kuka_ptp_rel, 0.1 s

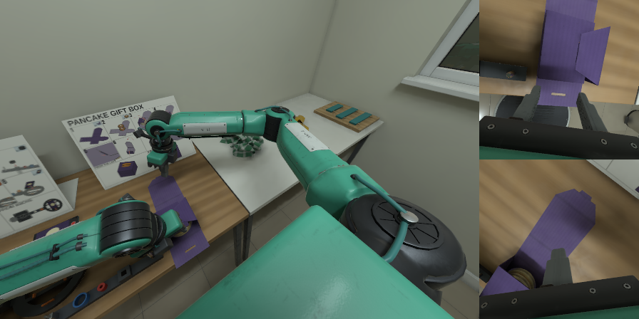R joints 82 28 -83 94 -94 81 19, 622 -49 109, 6 23 -97, 72 -68 -12, 0. L joints 69 23 -79 135 61 -99 -75, 381 4 98, 24 -18 -96, -2 -98 17, 57. Torso joints 575. Base. Camera 123 -48 571, 59 -42 -69, -58 -82 0

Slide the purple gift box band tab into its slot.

R: PTP_REL {A1 0.70, A2 -1.56, A3 -0.78, A4 -2.27, A5 -0.96, A6 0.39, A7 -4.04}
R: GRIP(0.4)
L: PTP_REL {A1 0.86, A2 -1.07, A3 -2.02, A4 0.43, A5 -1.51, A6 -0.44, A7 1.88}
L: GRIP(61.7)
